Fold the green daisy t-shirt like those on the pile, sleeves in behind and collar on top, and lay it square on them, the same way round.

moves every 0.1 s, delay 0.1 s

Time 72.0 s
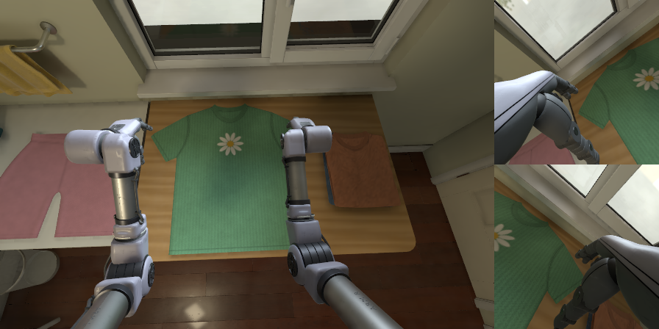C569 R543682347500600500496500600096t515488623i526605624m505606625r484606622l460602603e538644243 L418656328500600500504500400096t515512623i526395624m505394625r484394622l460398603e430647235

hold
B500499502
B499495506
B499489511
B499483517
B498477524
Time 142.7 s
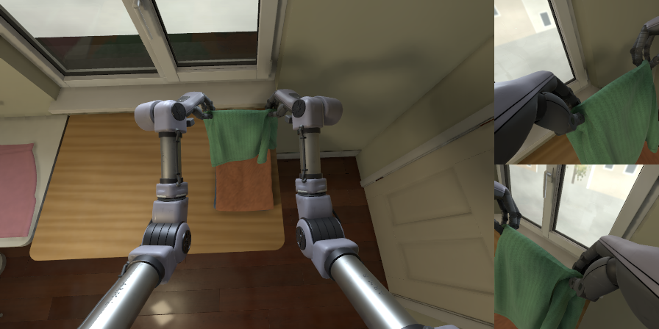C569 R520661361460592504468482593001t516544622i522560626m505560626r488558620l471553609e543637259 L467661359540592507475518405001t516456623i522440626m505440626r488443620l471449609e453637255

R500502518503501497500 L501502518502499503500
R499502518503501497500 L500502518502500503500
R499502518503500497500 L500503518503500503500
R500503518502500497500 L500503518503499503500
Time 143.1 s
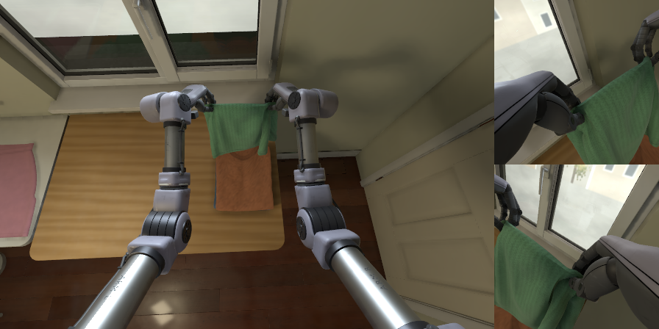C569 R520662370465593508468480592001t516544622i522560626m505560626r488558620l471553609e543632264 L467662367534593510474520405001t516456623i522440626m505440626r488443620l471449609e454632261

R500505518502501498500 L500504517502499502500
R500505518503501498500 L499504518503500502500
R499506517503500498500 L498506518503500502500
R499506517503500498500 L499507517503499502500
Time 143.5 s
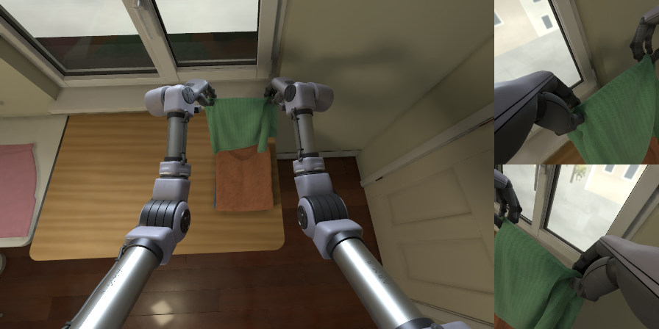C569 R520664377468594511467478592001t516544622i522560626m505560626r488558620l471553609e543627270 L467663375531594514474522406001t516456623i522440626m505440626r488443620l471449609e453627266

R499506516503501498500 L499506516503499502500
R499505513503501499500 L500505513
R499504510 L499504510
R501502506 L499502506501500500500
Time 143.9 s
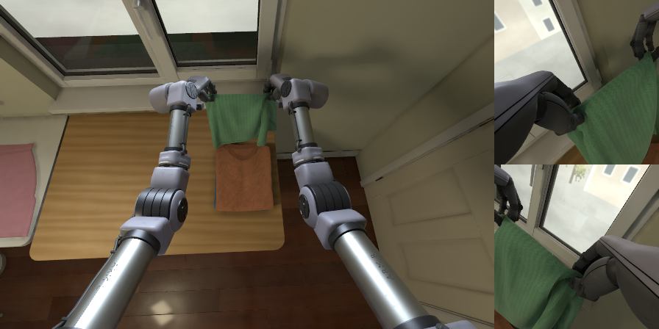C569 R519666384470594515467475591001t516544622i522560626m505560626r488558620l471553609e543622275 L467666382529594517474525407001t516456623i522440626m505440626r488443620l471449609e453621272

hold
hold
hold
hold
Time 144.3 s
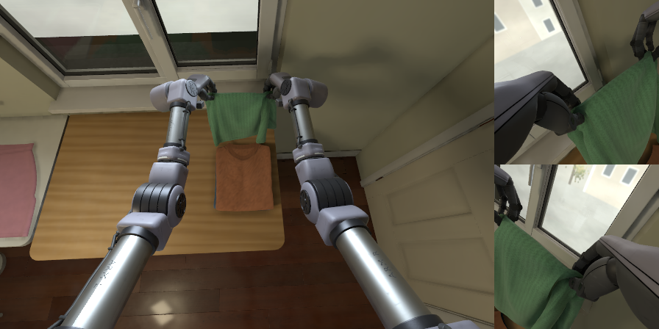C569 R519667385470594515467475591001t516544622i522560626m505560626r488558620l471553609e543620276 L467667383529594517474525407001t516456623i522440626m505440626r488443620l471449609e452620273

hold
hold
hold
hold
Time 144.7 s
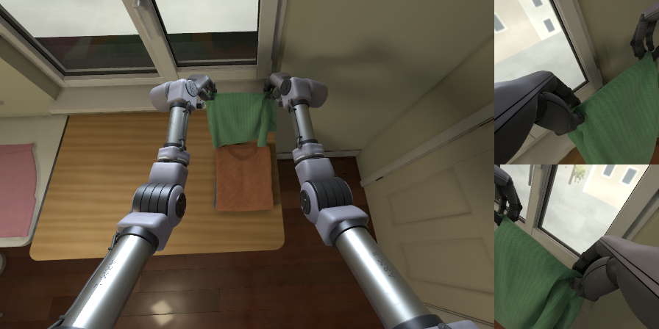C569 R519667385470594515467475591001t516544622i522560626m505560626r488558620l471553609e543620276 L467667383529594518474525407001t516456623i522440626m505440627r488443620l471449609e452620273

hold
hold
hold
hold
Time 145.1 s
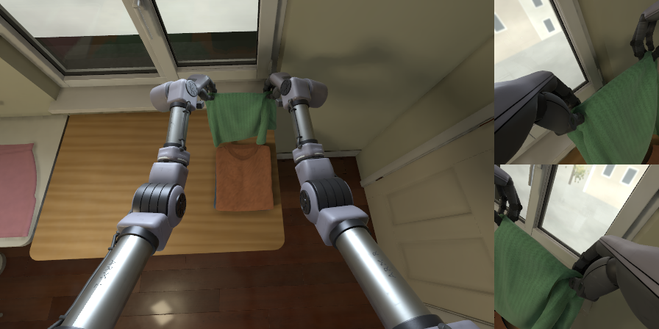C569 R519667385470594515467475591001t516544622i522560626m505560626r488558620l471553609e543620276 L467667383529594518474525407001t516456623i522440626m505440626r488443620l471449609e452620273

hold
hold
hold
hold
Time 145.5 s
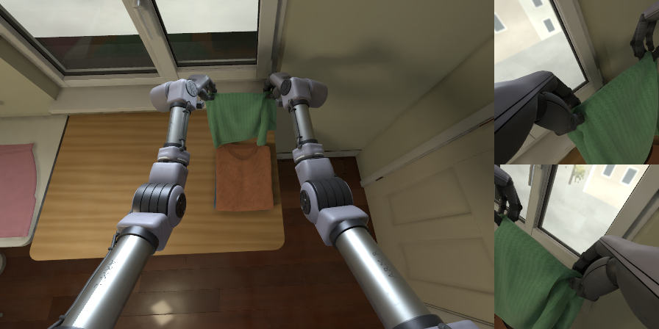C569 R519667385470594515467475591001t516544622i522560626m505560626r488558620l471553609e543620276 L467667383529594518474525407001t516456623i522440626m505440626r488443620l471449609e452620273

hold
hold
hold
hold
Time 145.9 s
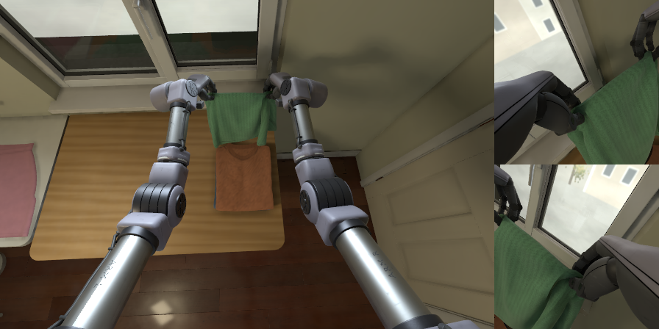C569 R519667385470594515467475591001t516544622i522560626m505560626r488558620l471553609e543620276 L467667383529594518474525407001t516456623i522440626m505440627r488443620l471449609e452620273

hold
hold
hold
hold
R500500500501498499500 L500500500
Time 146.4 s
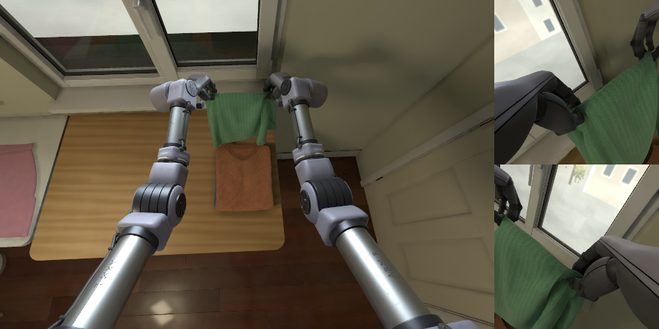C569 R519667385470594515467475591001t516544622i522560626m505560626r488558620l471553609e543620276 L467667383529594518474525407001t516456623i522440626m505440626r488443620l471449609e452620273

R500501500501496498500 L501501500
R500502500502495497500 L501503500501501501500
R500503500503493496500 L501503500
R500504500503492496500 L500504500
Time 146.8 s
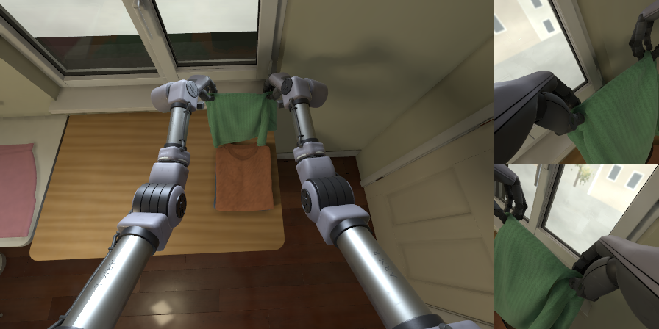C569 R519668385472595516461474588001t516544622i522560626m505560626r488558620l471553609e543619277 L467668383528594518473526407001t516456623i522440626m505440627r488443620l471449609e453620273

R501503501503492497500 L500504500501501500500
R501503500503493496500 L500503500
R501503500503493496500 L500503500
R500503500502492496500 L501504500501501500500
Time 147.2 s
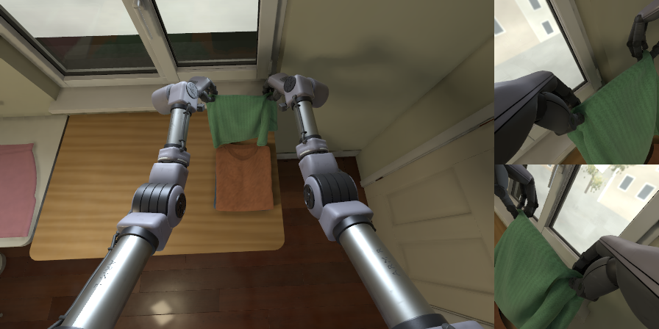C569 R520669385476595517450472582001t517544622i522560626m505560626r488558620l471553609e545617278 L467669383528594519472527408001t516456623i522440626m505440627r488443620l471449609e452620273

R501502501502492496500 L501503501
R501503500502493497500 L500503500
R501502500502496498500 L500502500501500501500
R500501500501498499500
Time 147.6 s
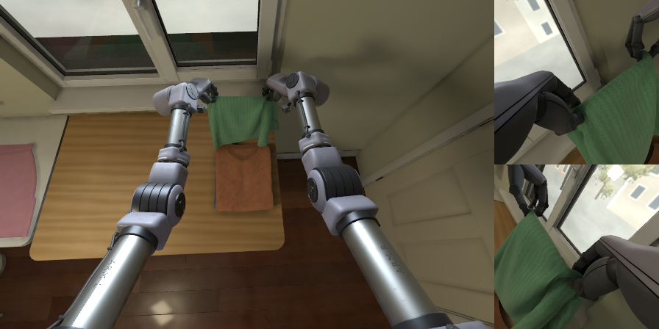C569 R520671385478596518441473576001t517544622i522560626m505560626r488558620l471553609e546614281 L467671383528594519471527408001t516456623i522440626m505440627r488443620l471449609e452619273

hold
R500499500
hold
hold
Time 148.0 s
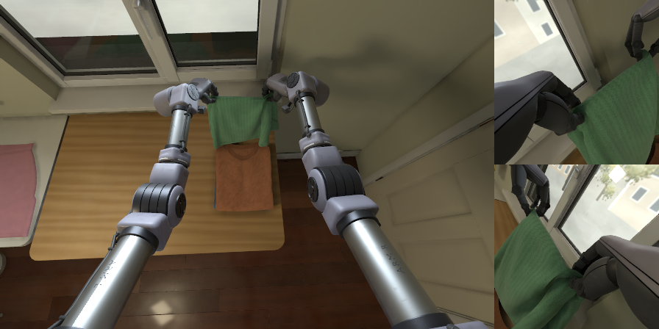C569 R520671385479596518440472575001t517544622i522560626m505560626r488558620l471553609e546613281 L467671383528594520471528408001t516456623i522440626m505440627r488443620l471449609e452620273

hold
R500500500
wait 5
R501504502 L500503502
R502509503501500499500 L501508503501501500500
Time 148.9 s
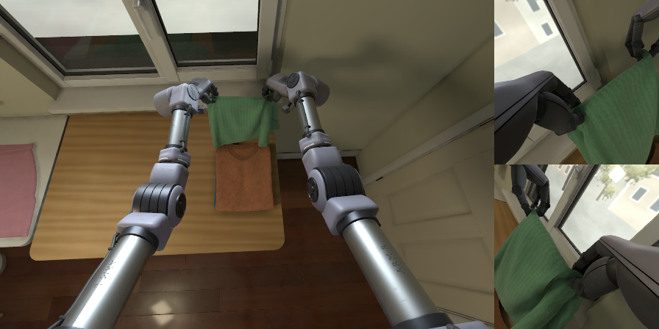C569 R520671385479596518440472575001t517544622i522560626m505560626r488558620l471553609e546613281 L467671383528594520471528408001t516456623i522440626m505440627r488443620l471449609e452620273

R504512504502500499500 L502512503502501501500
R504514502503500499500 L502514502503501501500
R503512499 L502512499
R501510495 L500508496502501500500
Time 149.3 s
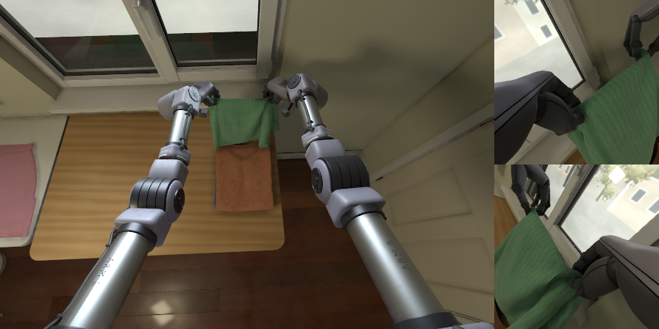C569 R521676386480596521439471574001t517544622i522560626m505560626r488558620l471553609e547608285 L468676384527594522469530410001t516456623i522440626m505440627r488443620l471449609e452617275

R500507489501500500500m500489495 L500507489
R500506483 L500506483501500500500
R500506479501500500500 L500505479
R500503481 L499504480501500500500
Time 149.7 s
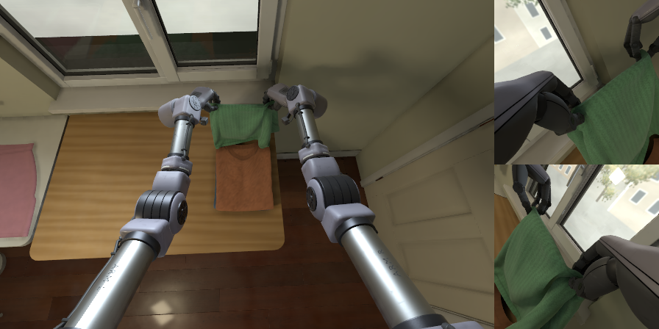C569 R521679381480595522439470574001t517544622i522560626m505560626r488558620l471553609e546619278 L468679379527593523469531410001t516456623i522440626m505440627r488443620l471449609e453623270

R500503482501500500500 L499503482
R499503482501501500500 L499504482501500500500
R499503483 L500503483
R499503483 L500503483501500500500
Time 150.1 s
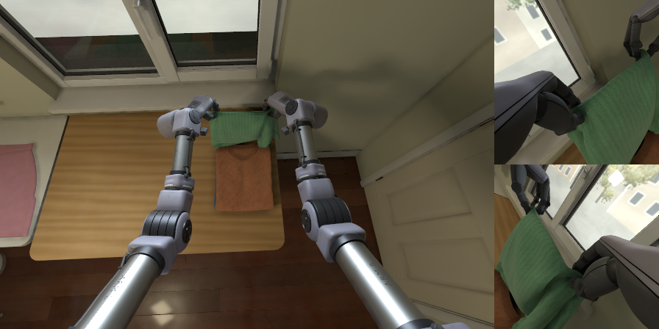C569 R521680374480595524440469574001t517544622i522560626m505560626r488558620l471553609e545630267 L468680371527593525469533411001t516456623i522440626m505440627r488443620l471449609e454633260

R500503483 L500503484
R500503484501501500500 L499503484
R499504484 L499504484501500500500
R499505484 L499505483
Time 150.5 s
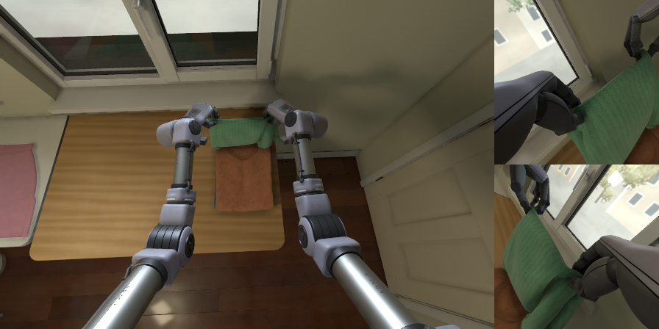C569 R521682366481595525441468574001t517544622i522560626m505560626r488558620l471553609e544637259 L468682364527593525469533411001t516456623i522440626m505440627r488443620l471449609e455639253

R500505484501500501500 L500505484
R501506485501501501500 L500505485501500500500
R501507484 L500507484
R500507484 L499507484501500501500
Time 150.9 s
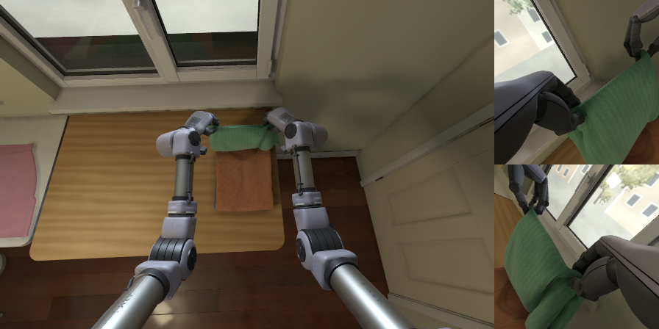C569 R521684360480594526442467574001t517544622i522560626m505560626r488558620l471553609e543642251 L468684358527593527469535411001t516456623i522440626m505440627r488443620l471449609e456643245

R500507484501500501500 L500507485
R500508485501501501500 L500508485501500501500
R501509485 L500509485
R500509485500501501500 L500509485501500500500
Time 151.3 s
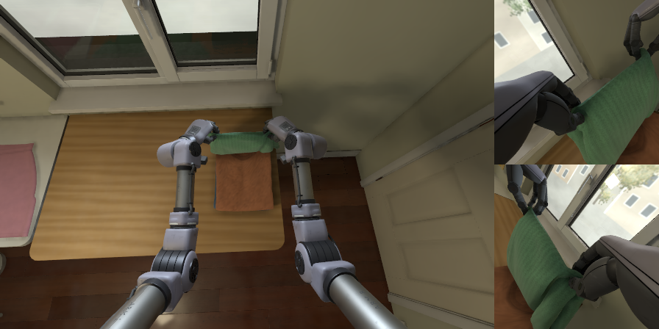C569 R521687353479594527443466575001t517544622i522560626m505560626r488558620l471553609e543645244 L468687351526593528468535412001t516456623i522440626m505440627r488443620l471449609e457646239

R500507488 L500507488501500500500
R500505492501500501500 L500505491
R500503496
hold
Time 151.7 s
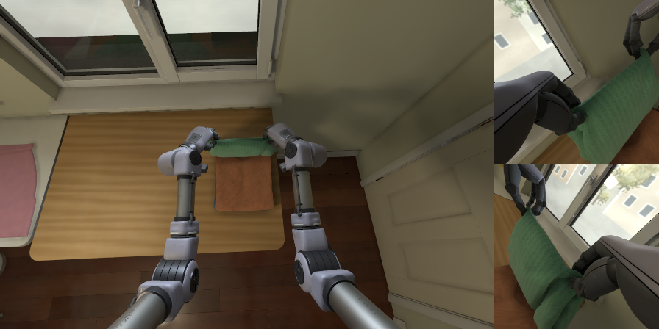C569 R521690349478594528444465575001t517544622i522560626m505560626r488558620l471553609e542647239 L468690346526592529468536412001t516456623i522440626m505440627r488443620l471449609e457648233

hold
hold
hold
hold
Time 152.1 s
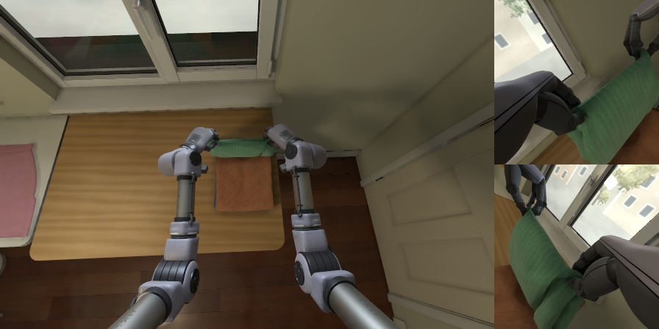C569 R521690348478593528444465575001t517544622i522560626m505560626r488558620l471553609e543647238 L468690346526592529468536412001t516456623i522440626m505440627r488443620l471449609e457648233

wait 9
R501502497 L500502497
R501504493 L500505493501500501500
R501508488500501500500 L501508488
R500510486 L501510485
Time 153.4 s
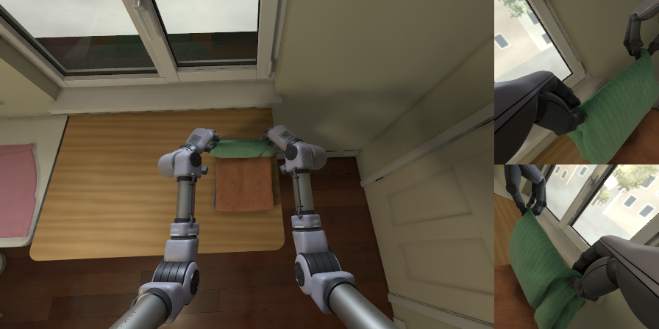C569 R521691347478593528444464575001t517544622i522560626m505560626r488558620l471553609e543648237 L468691345525592529468536412001t516456623i522440626m505440627r488443620l471449609e458649231

R500510485501501500500 L500511485501499500500
R501510485 L500511485
R501511485501501501500 L500511485501500500500
R501511486 L501512485501500501500
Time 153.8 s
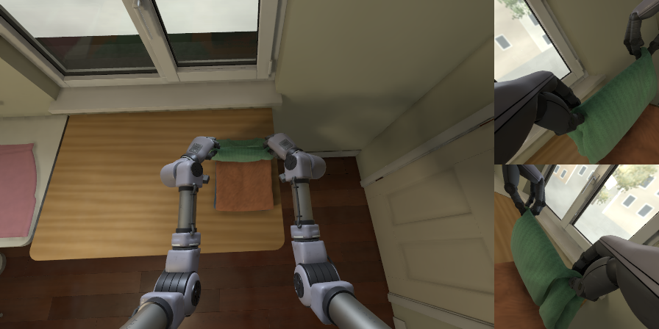C569 R521695341478593529445464575001t517544622i522560626m505560626r488558620l471553609e542650231 L468695339525592530469537413001t516456623i522440626m505440627r488443620l471449609e459650225

R501512485 L500512486502500501500
R501512485501501500500 L501512486
R501512485 L500512485
R501512486501501500500 L500512485501499500500
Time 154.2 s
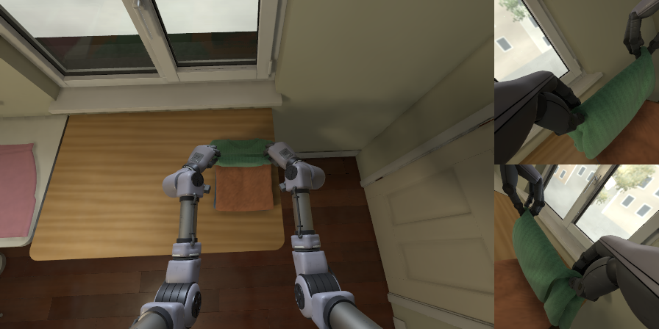C569 R521700336478593530446463575000t517544622i522560626m505560626r488558620l471553609e542651224 L469700334524592532468539413001t516456623i522440626m505440627r488443620l471449609e459652219

R502512487 L501512486
R501512486500501501500 L501512487501500501500
R501512486501502501500 L500512487501500501500
R501513486 L500513487
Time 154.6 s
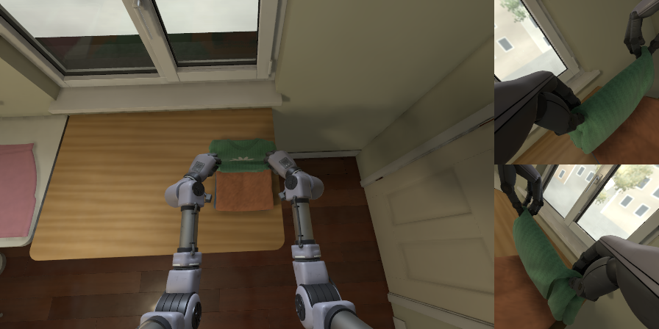C569 R522705329478592532447462576000t517544622i522560626m505560626r488558620l471553609e543652219 L469705327523591533469540414001t516456623i522440626m505440627r488443620l471449609e459652214

R500513487501501500500 L500513486501500501500
R501513487 L501513487
R501513487501501500500 L501513486501499500500
R501513486 L500513487501499500500
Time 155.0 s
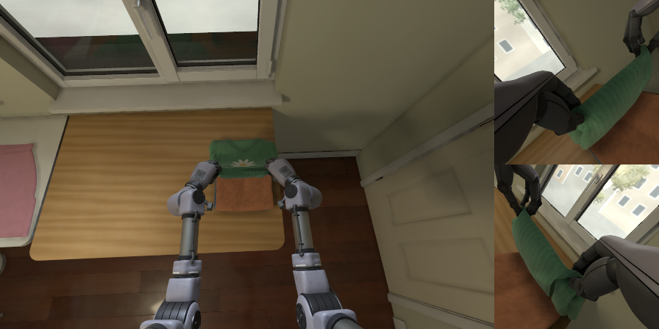C569 R522711324478592533449460576000t517544622i522560626m505560626r488558620l471553609e543653214 L469711322522591535468540414001t516456623i522440626m505440627r488443620l471449609e459653209

R501513487501502500500 L500514486501499501500
R501514487 L501514487
R501514487501502500500 L501514487501500501500
R501513488 L500513488502499500500
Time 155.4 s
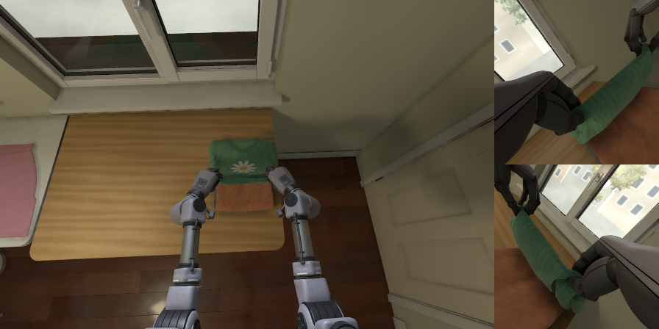C569 R522717318479591535450459577000t517544622i522560626m505560626r488558620l471553609e543653209 L470717316521591536469541414001t516456623i522440626m505440627r488443620l471449609e459653205

R501514487500501501500 L500514488
R501514488501502501500 L501514488501499501500
R501514488501502500500 L501514488
R501515488 L501514489
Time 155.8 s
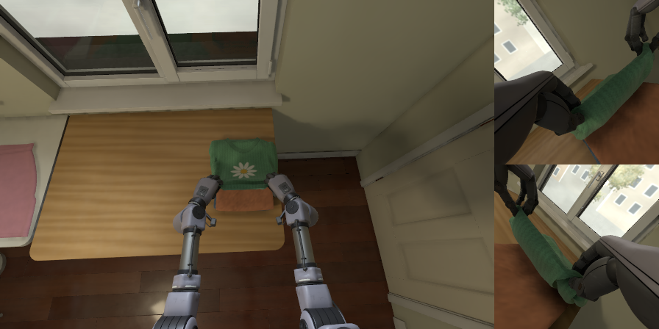C569 R523722313479591536453458577000t517544622i522560626m505560626r488558620l471553609e544653206 L470722311520590538470543415001t516456623i522440626m505440627r488443620l471449609e459653201

R501515489501502500500 L500515489501499500500
R501514490 L500515490502499501500
R501515490500502500500 L500516489
R501516490500502500500 L500515490501499501500
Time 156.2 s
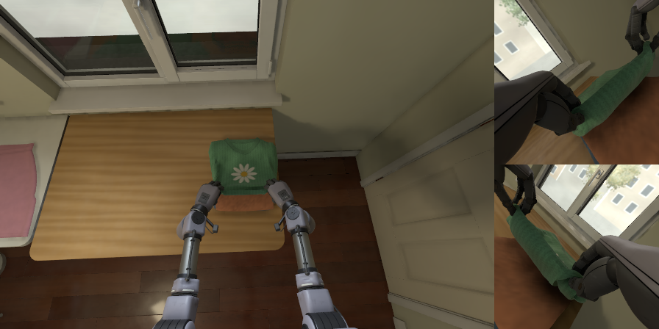C569 R523729309480590538454457578000t517544622i522560626m505560626r488558620l471553609e546653204 L470729307519590540470544415001t516456623i522440626m505440627r488443620l471449609e457653199

R500516491501502501500 L500515491
R501516490501502501500 L500516490501499501500
R501516491501503500500 L500516492
R501516492 L500516492501499501500
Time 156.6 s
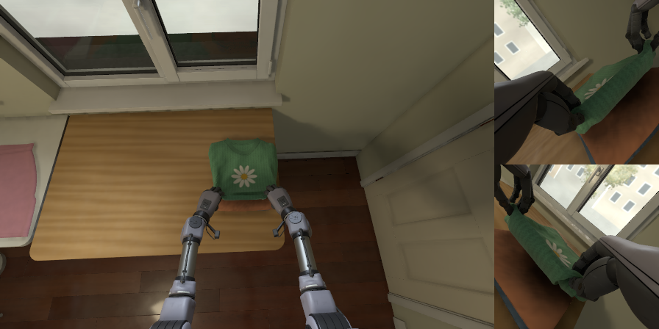C569 R523735305480590539457456579000t517544622i522560626m505560626r488558620l471553609e548653203 L470735303517590541471544415001t516456623i522440626m505440627r488443620l471449609e455653199

R500514493500502501500 L500514493
R501509496 L501510495
R500505498 L500505498
hold
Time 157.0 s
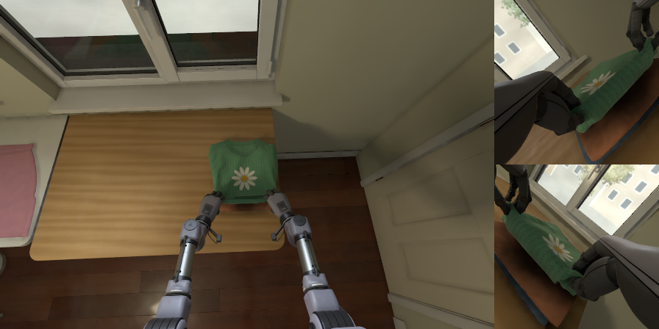C569 R523741302481589541460455580001t517544622i522560626m505560626r488558620l471553609e550653205 L471741300516589542471545415001t516456623i522440626m505440627r488443620l471449609e452653200

hold
hold
hold
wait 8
R500495502 L500495502
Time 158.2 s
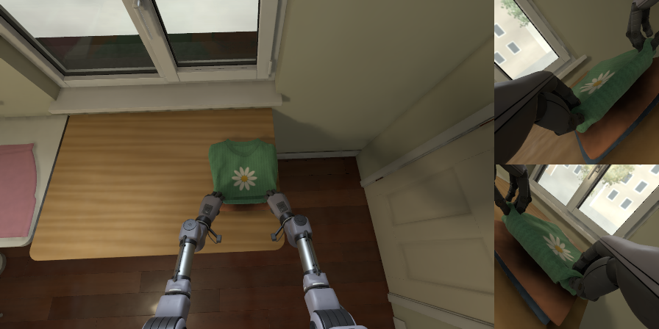C569 R523741302481589540460455580001t517544622i522560626m505560626r488558620l471553609e550653205 L471741300516589542471545415001t516456623i522440626m505440627r488443620l471449609e452654201

R500489504500499500500 L500488504
R500482508500498500500 L500481508500501499500
R500477511499498500500 L500478510499502499500
R499475513499498501500 L499476513498502499500
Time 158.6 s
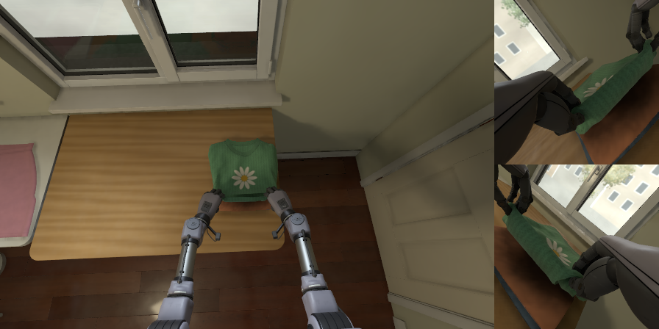C569 R523736304480589540458455579000t517544622i522560626m505560626r488558620l471553609e549653204 L471736302517589542471545416001t516456623i522440626m505440627r488443620l471449609e454653199

R500475513499499501500 L498475514
R500477514499499501500 L499476514499500499500
R499477515499499501500 L499477515499500499500
R500478516499499501500 L499477517499501498500
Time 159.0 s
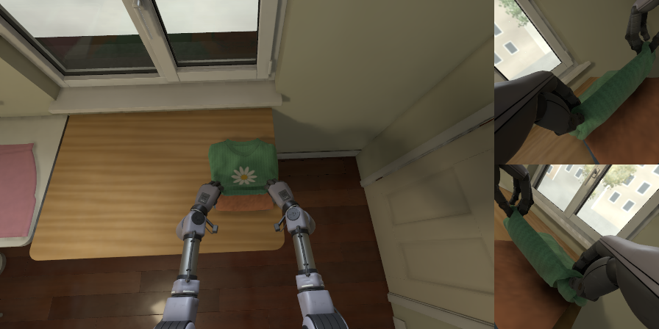C569 R523726310478590538457456579000t517544622i522560626m505560626r488558620l471553609e545653203 L470726308519590539470543415001t516456623i522440626m505440627r488443620l471449609e458653199

R500478517498499501500 L499477518499501498500
R499478519498499501500 L499478518498501498500
R499478519498500502500 L499479519
R499479519 L499479519499500499500
